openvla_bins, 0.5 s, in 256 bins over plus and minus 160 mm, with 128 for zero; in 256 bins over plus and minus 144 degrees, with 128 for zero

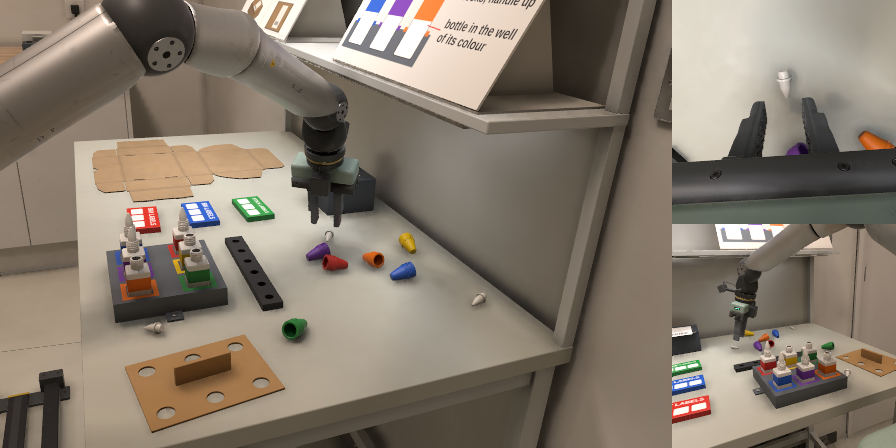R -18 -12 1080, 0 80 60, 97 14 -19, 32. Base. Camera 465, 5 -92 -39

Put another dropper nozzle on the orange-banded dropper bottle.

131 132 134 128 126 127 74 128 128 128
